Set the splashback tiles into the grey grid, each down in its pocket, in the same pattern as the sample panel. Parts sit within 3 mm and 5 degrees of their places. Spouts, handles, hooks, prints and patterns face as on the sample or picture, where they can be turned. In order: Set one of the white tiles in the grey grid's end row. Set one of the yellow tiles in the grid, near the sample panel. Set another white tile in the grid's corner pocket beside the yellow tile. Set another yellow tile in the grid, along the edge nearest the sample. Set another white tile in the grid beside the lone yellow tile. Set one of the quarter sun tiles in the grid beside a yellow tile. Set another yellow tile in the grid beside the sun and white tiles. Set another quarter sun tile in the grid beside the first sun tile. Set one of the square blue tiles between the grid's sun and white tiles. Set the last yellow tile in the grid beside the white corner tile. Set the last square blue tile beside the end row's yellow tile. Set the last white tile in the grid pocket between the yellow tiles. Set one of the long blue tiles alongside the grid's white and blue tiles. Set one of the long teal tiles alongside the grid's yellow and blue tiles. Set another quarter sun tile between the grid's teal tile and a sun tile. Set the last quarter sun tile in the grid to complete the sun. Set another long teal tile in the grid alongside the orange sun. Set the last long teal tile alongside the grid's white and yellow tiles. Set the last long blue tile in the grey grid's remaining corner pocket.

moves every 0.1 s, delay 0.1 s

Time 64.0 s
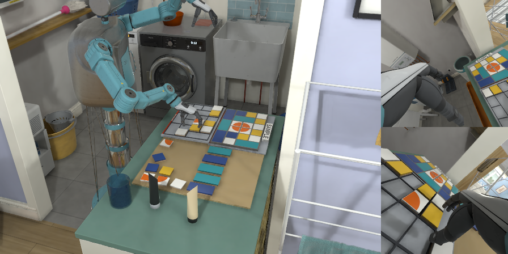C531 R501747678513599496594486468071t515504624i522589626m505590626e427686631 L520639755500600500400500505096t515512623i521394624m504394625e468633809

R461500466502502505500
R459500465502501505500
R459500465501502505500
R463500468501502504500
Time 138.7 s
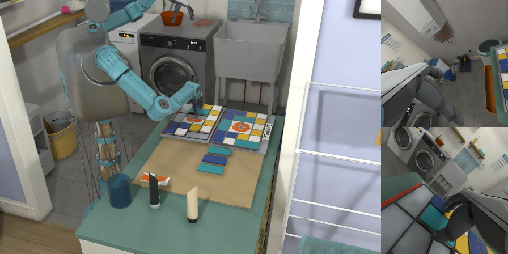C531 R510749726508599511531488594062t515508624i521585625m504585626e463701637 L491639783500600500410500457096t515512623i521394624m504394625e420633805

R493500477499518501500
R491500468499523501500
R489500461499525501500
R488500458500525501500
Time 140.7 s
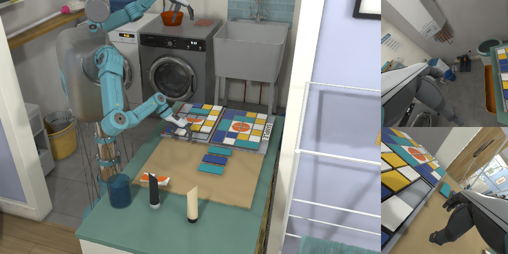C531 R487747644505600497590494456071t515504624i521590625m504590626e418695598 L491639783500600500410500457096t515512623i521394624m504394625e420633805

R488501456500525501500
R488501455500525501500
R488500455501525501500e480500501
R488500456501526500500e482501502
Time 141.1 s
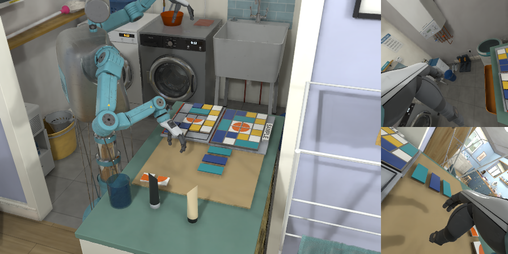C531 R481747625502600496568496427071t515504624i521590625m504590626e407696597 L491638783500600500410500457096t515512623i521394624m504394625e420633805

R489500456500526500500e485503503
R488501455500525500500e487504504
R488500455500525501500e489504504
R488500455501525500500e492504505
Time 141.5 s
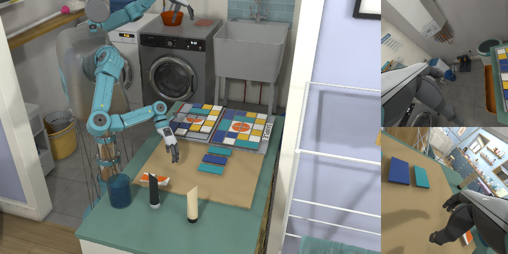C531 R476747607501600498537498407071t515504624i521590625m504590626e400697599 L491639783500600500410500457096t515512623i521394624m504394625e420633805

R489500456501525500500e495505505
R488501456500525500500e499505504
R489500460500524500500e503505503
R491501466500523500500e505505503
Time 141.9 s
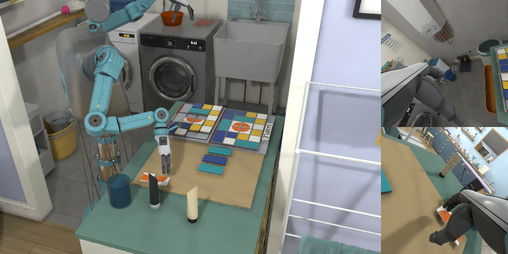C531 R471747589500600499502499400071t515504624i521590625m504590626e398698601 L491639783500600500410500457096t515512623i521394624m504394625e420633805

R493505475500518500500
R496509483500513500500
R498510491500507500500
R500508497
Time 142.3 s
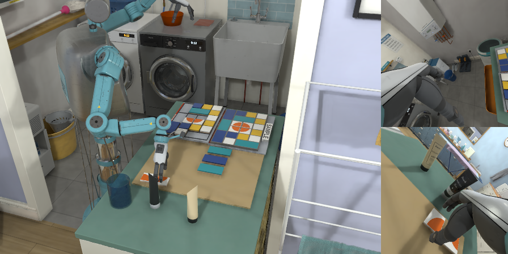C531 R467749577500600500475500403071t515504624i521590625m504590626e400701602 L491638783500600500410500457096t515512623i521394624m504394625e420633805

R500506500
R500504500
hold
hold
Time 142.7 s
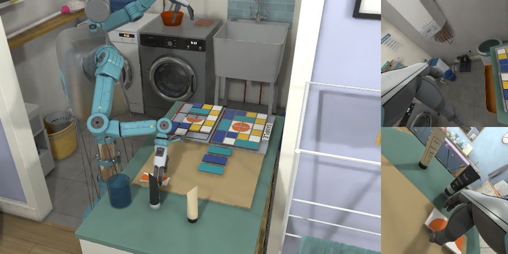C531 R467752576500600500473500404071t515504624i521590625m504590626e400702603 L491639783500600500410500457096t515512623i521394624m504394625e420633805

hold
Re500506505
Re500519517
Re502528528
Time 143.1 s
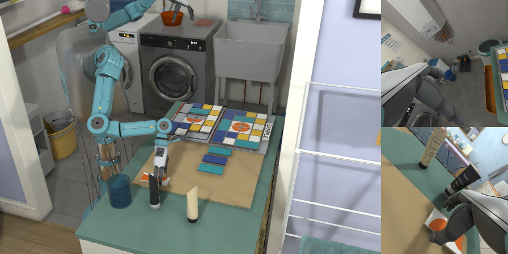C531 R467752576500600500473500404071t515504624i521590625m504590626e400702603 L491639783500600500410500457096t515512623i521394624m504394625e420633805

Re505530533
Re508527534
Re510525535
Re512521534
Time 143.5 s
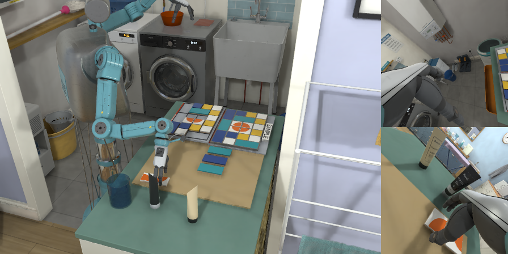C531 R467752577500600501473501404071t515504624i521590625m504590626e403714616 L491638783500600500410500457096t515512623i521394624m504394625e420633805

hold
hold
hold
R500508501t500502500i500498500m500498500
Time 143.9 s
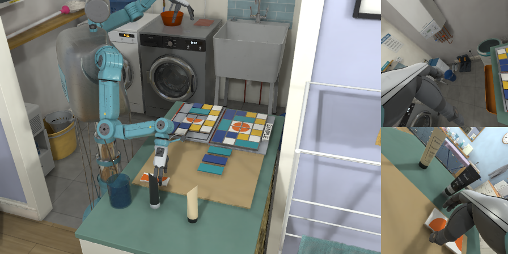C531 R467752577500600500473500404071t515504624i521590625m504590626e406719624 L491639783500600500410500457096t515512623i521394624m504394625e420633805

R501515501t500508500i500492500m500493500
R501513501t500512500i500487500m500488500
Rt500512500i500488500m500488500
Rt500501500i500499500m500497500
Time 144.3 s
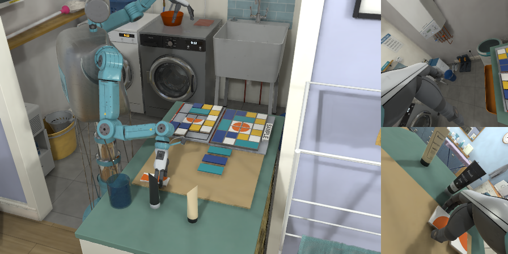C531 R467756577500600500473500404054t515512624i521580625m504581626e406720626 L491639783500600500410500457096t515512623i521394624m504394625e420633805

R500499500t500502500i500499500
R500493500t501509499i500496499m500500499
R500485502t501515498i500491499m500497499
R503481509499496500500t501513498
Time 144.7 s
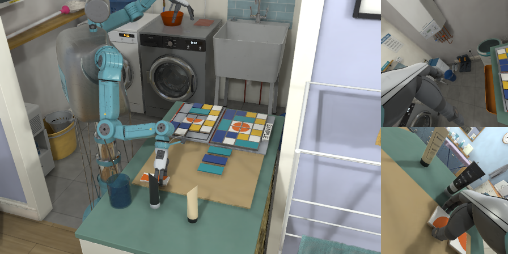C531 R467755577500600500473500404050t515514624i521579625m504580625e406720625 L491639783500600500410500457096t515512623i521394624m504394625e420633805

R506480519499491500500t501515498i499488499m500493499
R511482533498486501500t501515498i499487499
R515486546498483501500
R519492556498481501500i500488498
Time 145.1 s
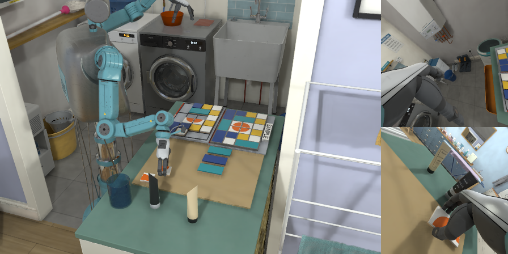C531 R471747587500600498488498401049t515515624i521578626m504579625e405720626 L491638783500600500410500457096t515512623i521394624m504394625e420633805

R521497561498481501500
R521500563498481500500e507505510
R521500563498481500500e510505509
R521500563499481500500e513507516
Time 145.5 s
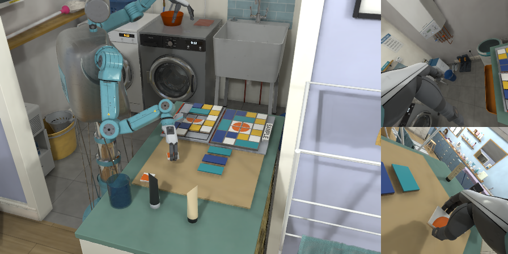C531 R480746612500600494515494401049t515515624i521578625m504579625e406722630 L491639783500600500410500457096t515512623i521394624m504394625e420633805

R522500563499481500500e515509527
R521500564498480500500e516508528
R521500564498480500500e518506523
R521500564498481499500e520504520
